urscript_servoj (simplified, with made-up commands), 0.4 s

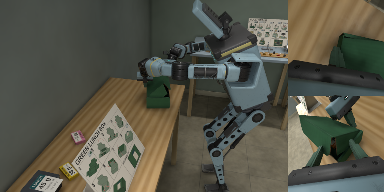R joints 77 54 -57 130 61 -49 23, 475 -95 148, 45 69 -57, 77 -62 -14, 75. L joints 117 4 -103 57 112 -63 -43, 607 -50 79, 1 -37 -93, -100 0 -1, 0. Torso joints 414. Base. Camera 545 1534 904, 4 -87 -50, -100 -4 -2
right: servoj([1.3432, 0.9366, -0.9954, 2.2654, 1.0712, -0.8619, 0.4097])
right: rq_move(82)
left: servoj([2.0394, 0.0717, -1.8022, 0.9942, 1.9629, -1.0931, -0.7426])
left: rq_move(255)
set_torso([0.414])
set_base([0.000, 0.000, 0.0000])

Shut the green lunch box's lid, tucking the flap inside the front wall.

right: servoj([1.4979, 0.8713, -1.0667, 2.0619, 1.4942, -0.8720, -0.4644])
right: rq_move(51)
left: servoj([2.0389, 0.0714, -1.8013, 0.9932, 1.9648, -1.0955, -0.7448])
set_base([0.000, 0.000, 0.0001])
